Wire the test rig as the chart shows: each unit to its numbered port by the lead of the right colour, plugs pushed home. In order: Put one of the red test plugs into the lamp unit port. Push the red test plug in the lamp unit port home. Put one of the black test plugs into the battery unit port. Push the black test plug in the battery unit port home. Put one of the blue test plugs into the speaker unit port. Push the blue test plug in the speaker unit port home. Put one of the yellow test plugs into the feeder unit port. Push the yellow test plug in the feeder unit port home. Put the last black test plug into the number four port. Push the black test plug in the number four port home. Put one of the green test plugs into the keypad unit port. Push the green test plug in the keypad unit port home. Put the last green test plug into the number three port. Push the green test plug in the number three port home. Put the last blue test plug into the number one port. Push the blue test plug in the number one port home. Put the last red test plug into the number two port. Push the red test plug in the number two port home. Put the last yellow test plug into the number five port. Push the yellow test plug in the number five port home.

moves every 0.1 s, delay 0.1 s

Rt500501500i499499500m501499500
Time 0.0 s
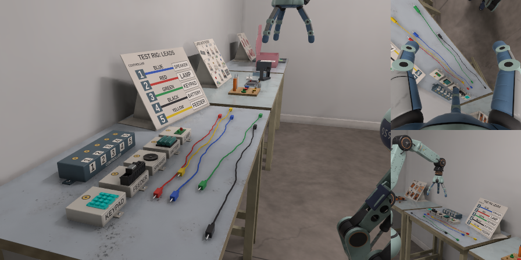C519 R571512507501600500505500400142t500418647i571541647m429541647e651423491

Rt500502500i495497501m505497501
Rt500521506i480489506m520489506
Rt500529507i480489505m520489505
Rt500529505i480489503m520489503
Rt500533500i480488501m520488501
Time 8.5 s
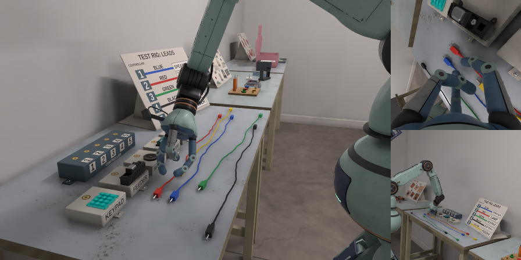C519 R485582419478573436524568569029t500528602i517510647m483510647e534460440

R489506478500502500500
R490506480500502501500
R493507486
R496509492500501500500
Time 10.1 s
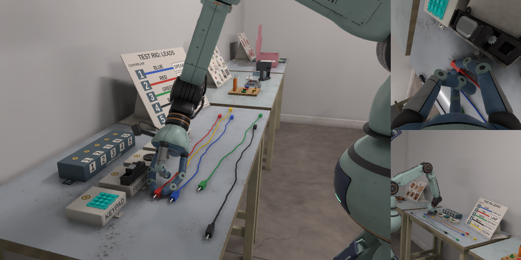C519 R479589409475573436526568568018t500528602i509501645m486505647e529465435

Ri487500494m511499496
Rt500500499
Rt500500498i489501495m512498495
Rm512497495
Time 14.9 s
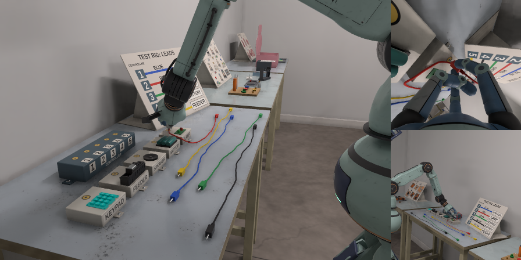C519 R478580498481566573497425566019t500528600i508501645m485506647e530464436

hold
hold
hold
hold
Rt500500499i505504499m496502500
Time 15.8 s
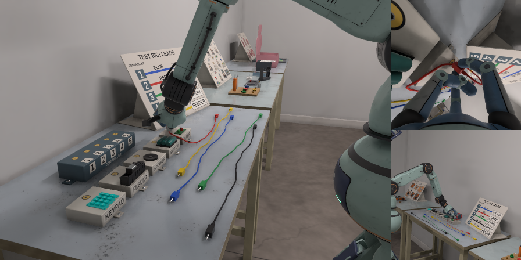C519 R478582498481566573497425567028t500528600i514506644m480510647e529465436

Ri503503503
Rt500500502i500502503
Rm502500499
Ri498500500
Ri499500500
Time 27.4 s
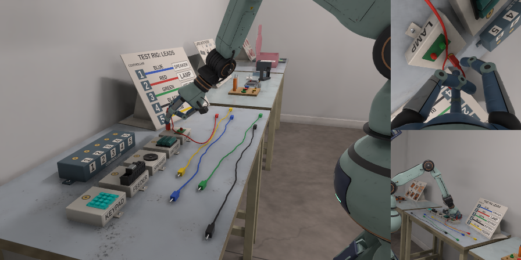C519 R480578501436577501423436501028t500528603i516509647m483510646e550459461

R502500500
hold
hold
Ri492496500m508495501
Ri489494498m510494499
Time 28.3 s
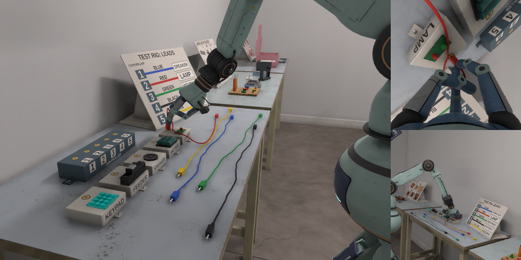C519 R481578501436576501424436501016t500528603i509504646m491504647e550458461

Rt500500499i484493491m517493490
Rt500500498i483493490m519494489
Ri482494488m520496488
Ri481495488m521498488
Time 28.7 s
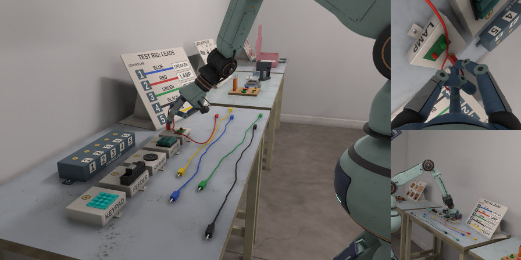C519 R481578501435576501424435501013t500528602i507502646m492502646e550458461

hold
hold
R500506499
R501510499
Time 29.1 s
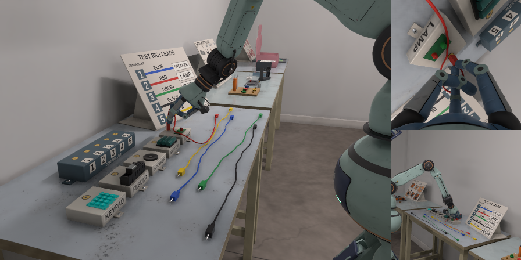C519 R481578501435576502424435501013t500528601i507503646m493502646e550458461

R501512499t500500502i496499498m505500498
R500513500i493497495m507498496
R499513500t500500499i490493493m510495494
Ri486488490m512490492
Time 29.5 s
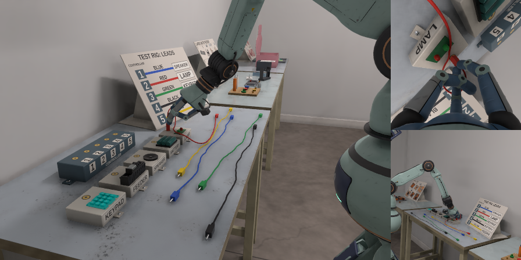C519 R481579501435576502424435501016t500528602i508507646m493507646e550460462

R497508499i487486490m512487490
R497505499i488485490m511485491
R497503499
R498501499
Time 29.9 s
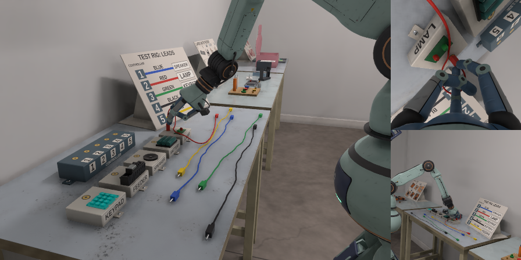C519 R481579501435576502424435501014t500528600i508504645m493504645e550459462

hold
Rt500500502i494503500m505503500
Ri490507499m508506499
R501503500i486508498m510508498
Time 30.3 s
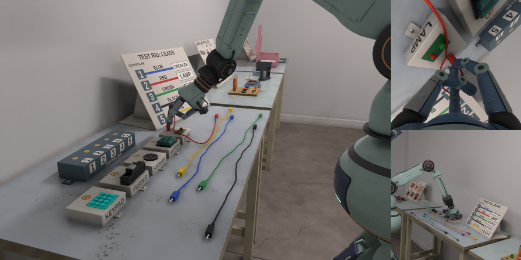C519 R480578501435576502424435501013t500528601i508500645m493500645e550459461

Rt500500499i491507498m505507499
Rt500500498i506508500m494508500
Ri508504499m492505499
Ri510501499m490502499
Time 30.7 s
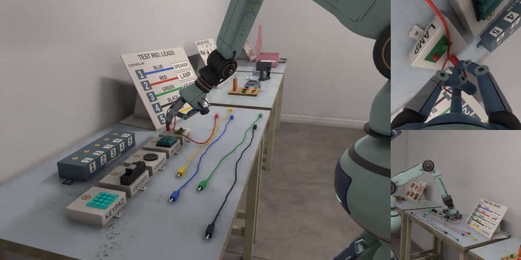C519 R481579501436577501423436501016t500528601i507507646m492507646e550459461

Rt500500501i512498499m489500499
Ri507500500m495500500
Rt500500502i501502501m500500502
Ri497502501
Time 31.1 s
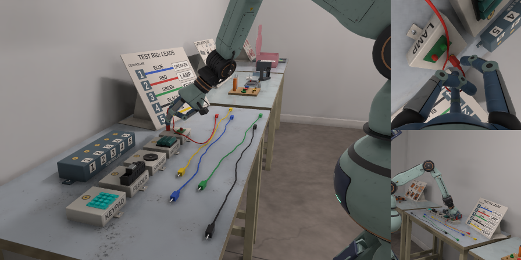C519 R480579501436577501423436501031t500528601i520507645m481509645e550459461

Rm502500501
hold
hold
R505489500
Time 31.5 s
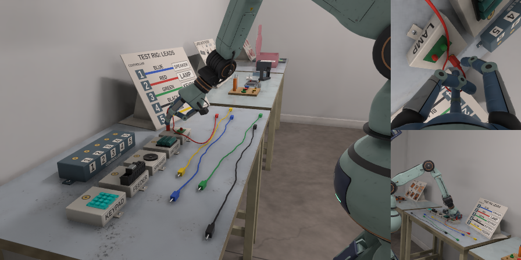C519 R480579501436577501423436501029t500528602i517509646m483509647e550459461

R510476500499500500500
R512465500494503499500
R512461498487508497500
R511460488481512495500
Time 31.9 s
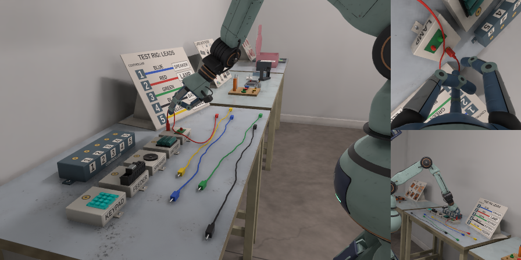C519 R484568500436577499423437508029t500528603i517509646m483509647e554453459

R510465475477515494500
R507479461477515493500
R504493451478514493500
R503501447479513492500
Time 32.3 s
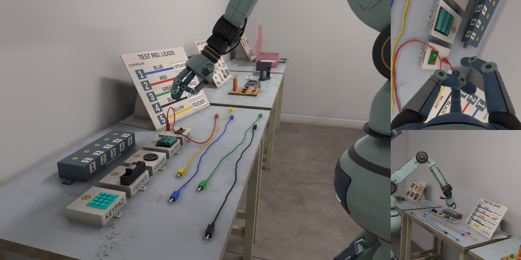C519 R488556487442580487424451542029t500528602i517509646m483509647e560442451

R505502446480514492500
R507502447481514491500
R508503447481513490500
R510505448481513490500
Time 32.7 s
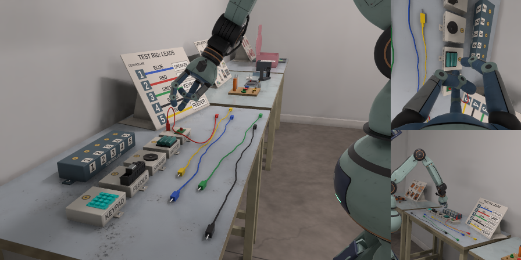C519 R491557464448582476431477569029t500528603i517509646m483509647e560437442

R511506448482513489500
R512506448482513489500
R513506448482514488500
R513507449483514487500
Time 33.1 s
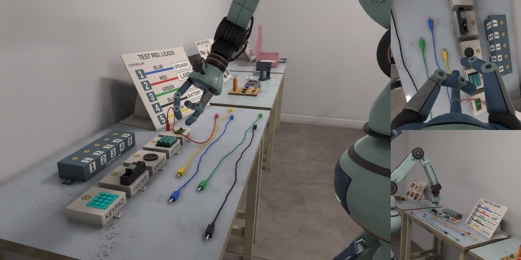C519 R496559441454581464446507584029t500528602i517509646m483509647e559435436

R513507448484513487500
R513506448484513486500
R512506449484513486500
R512509450485513485500
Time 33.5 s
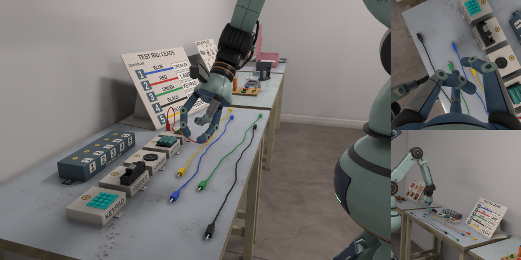C519 R501562418462580453469537588029t500528602i517509646m483509647e558434430

R513513452486513484500
R512518456486512484500
R509523461487511485500
R508527466489511486500
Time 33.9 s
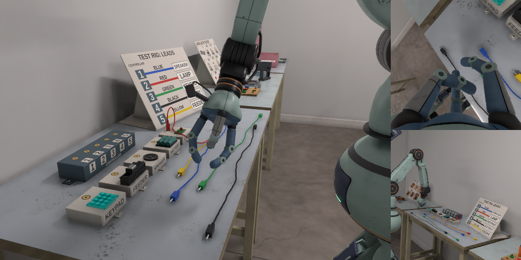C519 R507568398471577443497558581029t500528603i517509646m483509647e551437425

R508529469490510486500
R507526475491508488500
R505521480493507490500
R503512489
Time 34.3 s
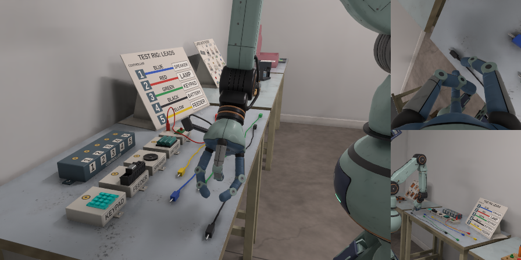C519 R510580385477574436520567571029t500528602i517509646m483509647e539447423

R501504497499501499500
hold
R500500500500500500500
R499501498
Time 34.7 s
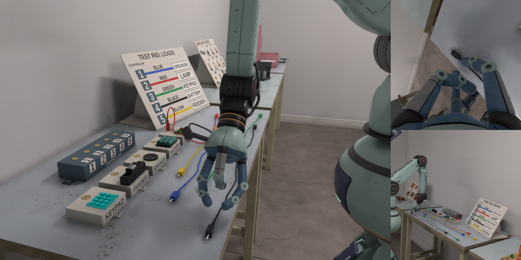C519 R510582384478573435523568569029t500528603i517509646m483509647e536450422

R497503491
R495505484500499500500
R494507481
R495509483500499500500
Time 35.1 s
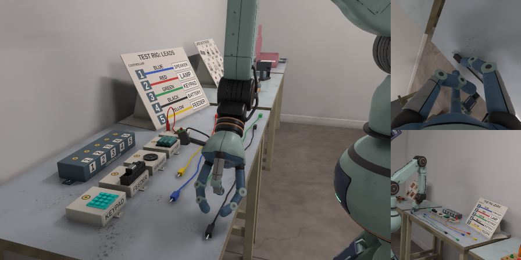C519 R509583379479573435523568570029t500528602i517509646m483509647e534451420

R497509489500499500500
R498509494
R499509498
R500509499
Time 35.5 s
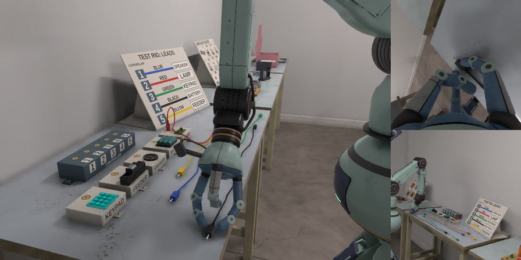C519 R507587375479573435522568570029t500528603i517509646m483509647e531455416

R500506500
hold
Ri500501501m500502501
Ri499502501m501503501
Ri491497501m509498501
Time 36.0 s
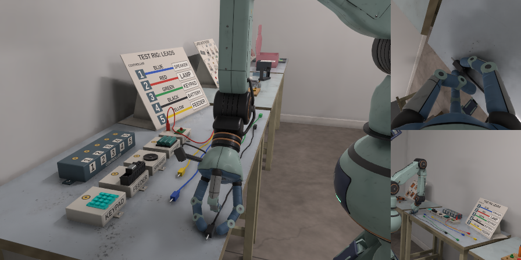C519 R507589375479573435522568570028t500528603i517509646m483508647e529457416

Ri488495498m513496497
Ri486494496m515495495
Ri487494494m518493490
Ri487496494
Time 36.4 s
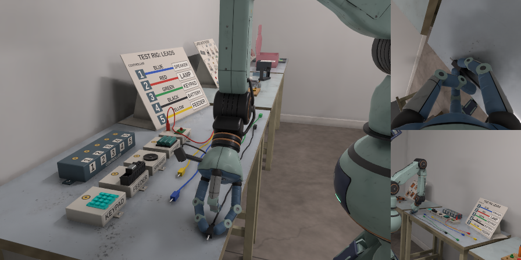C519 R507589375479573435522568570020t500528602i512505648m489505647e529457416

Ri487498494m516496491
Ri485500494
hold
hold
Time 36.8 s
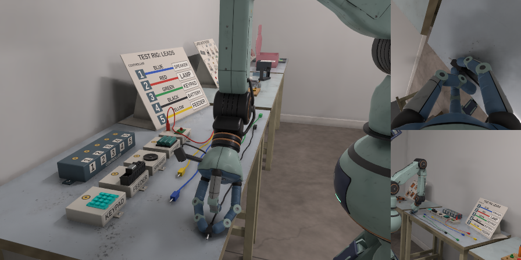C519 R507589375479573435522568570019t500528603i513503648m490503646e529457416

hold
R498486502501500500500
R494474505504499500500
R486472514510498500500
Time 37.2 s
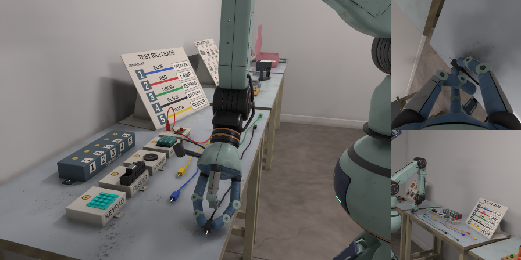C519 R506585375479574436522567571019t500528603i513504648m490503646e531455416

R477477522516497499500
R471478527518496499500
R471479528519496499500
R473481528520497500500
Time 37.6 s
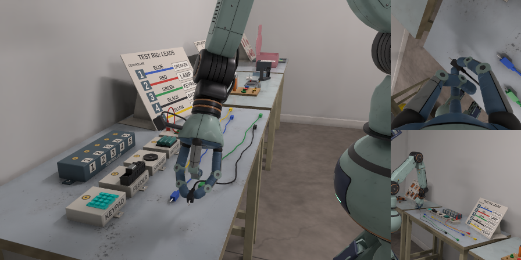C519 R497575386483587453519550585019t500528602i513504648m490503646e541443414

R475482529520497500500
R479484531520497499500
R484487534520497499500
R489489536519497500500
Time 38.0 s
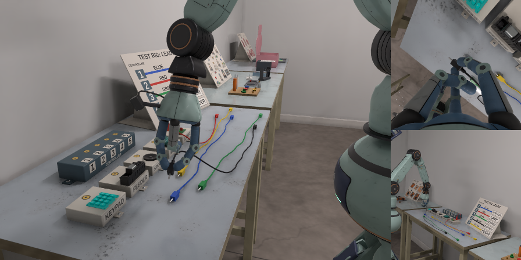C519 R488568399486597479515523596019t500528602i513504648m490503646e547438412

R492491538520497500500
R496493540520497499500
R500495542520496499500
R503497542520496499500
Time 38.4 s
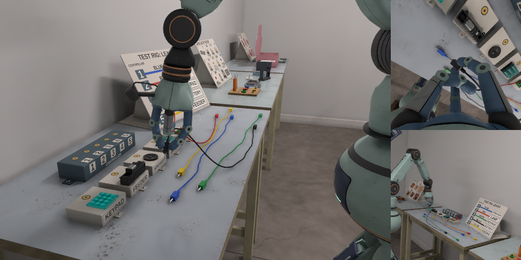C519 R485565417487599506510496599019t500528603i513504648m490503646e549436412

R504498543520497499500
R504498543521497499500
R503498542521497499500
R500500542521497498500
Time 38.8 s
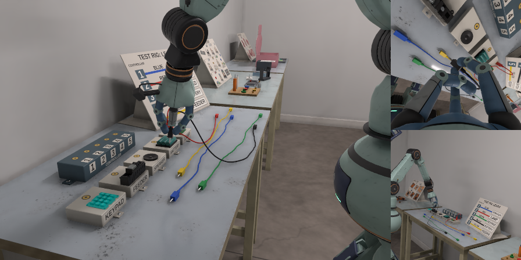C519 R486563436486594533504468595019t500528602i513504648m490503646e549437413

R495501541520497498500
R488502539520496499500
R482503537520496500500
R478505536521497499500
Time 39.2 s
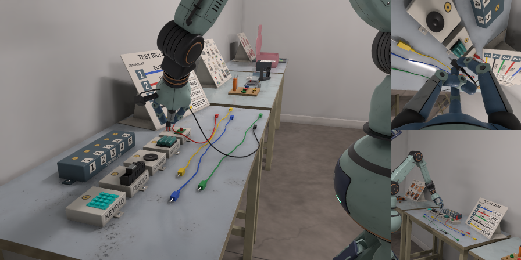C519 R482563454485581557499443582019t500528603i513504648m490503646e543441414

R477508533520497499500
R481516528514498500500
R485523523508499500500
R489527518
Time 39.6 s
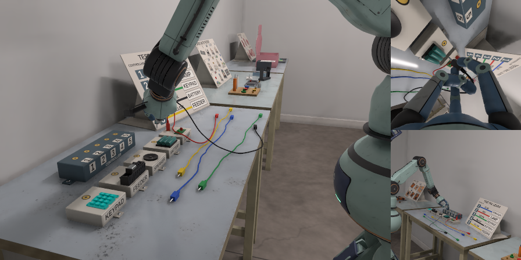C519 R473567468484566573496426567019t500528602i513504648m490503646e533452417

R493525512
R497516506
hold
R501501501500499500500
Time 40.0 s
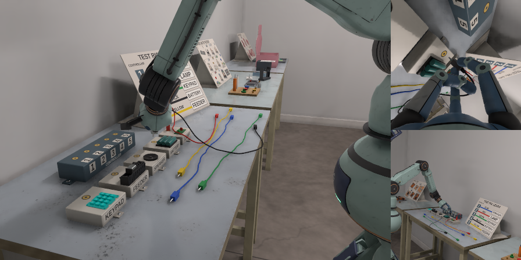C519 R470575472484565574495424565019t500528602i513504648m490503646e527461419

hold
hold
hold
R500505500501500498500
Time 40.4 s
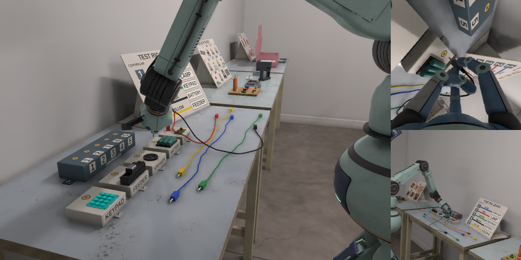C519 R470575472483565574495424565019t500528603i513504648m490503646e527461420

R501510500502500497500
R500510500
R500508500
R500507500
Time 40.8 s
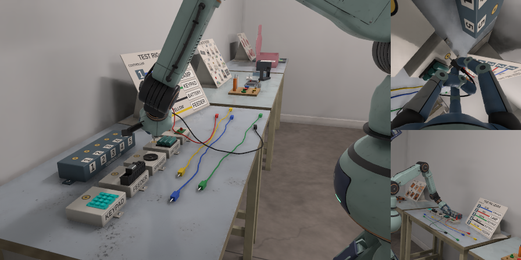C519 R470578472485564575493423564019t500528602i513504648m490503646e525464419

R501508500
R500508500
R500509499
hold
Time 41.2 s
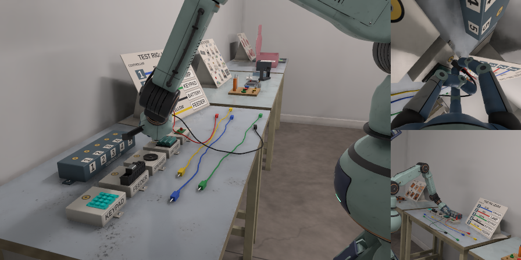C519 R470581472485564575493423564019t500528603i513506648m490504646e524466420

hold
hold
Rt500500498i506504500m493504500
Ri509505499m492505499
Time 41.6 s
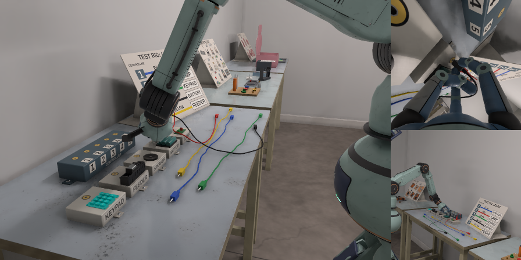C519 R470582472485564575493423564020t500528602i513506648m490505646e523467419

Rt500500499m492504499
Rt500500501i506503500m492504500
Ri500501500m497502501
Ri497499500m499501502
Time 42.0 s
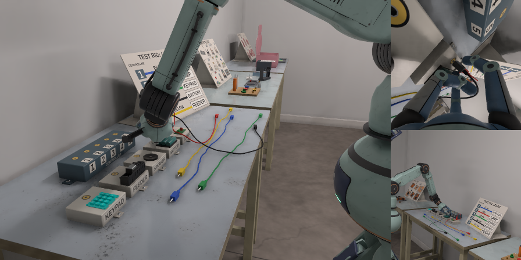C519 R470582472485564575493423564034t500528601i522511647m481510645e523468420

Rt500500501
Rm501499501
hold
hold
R500495502495499497500
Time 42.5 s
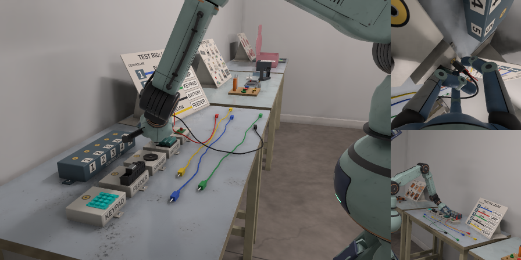C519 R470582472485564575493423564031t500529603i518510647m481510647e523467420

R500490503491498495500
R499487503489498495500
R499489502490498496500
R499493501494498498500
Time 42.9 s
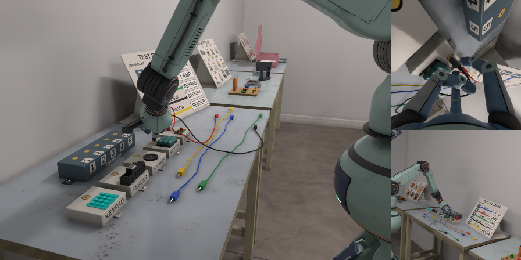C519 R470579473487574566487433573031t500528603i518510647m482510647e526462422

R499497500
hold
hold
Ri492496500m508496500
Ri489494498m510495499
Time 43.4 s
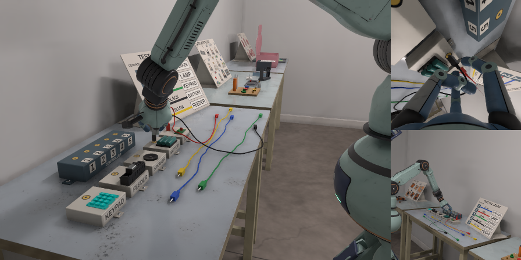C519 R470577473487576564485435575031t500528603i518510647m482510647e528460423

Ri488494497m511494498
Ri491495497m509495497
Ri491495496m511494496
Ri486494494m514494494
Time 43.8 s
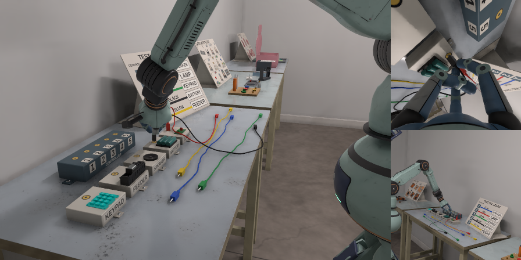C519 R470577473487576564485435575017t500528603i509505646m490505646e528460423

Ri485495493m515494493
Rt500500499i483496492m517494491
Rt500500498i480496489m519495489
Ri479498488m520496488
hold
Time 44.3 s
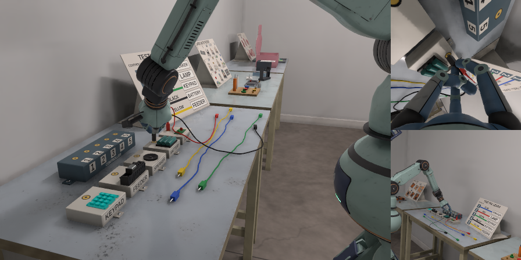C519 R470577473487576564485435575015t500528601i509503647m491503647e528460423

hold
R500504500
R500507500
R500510499
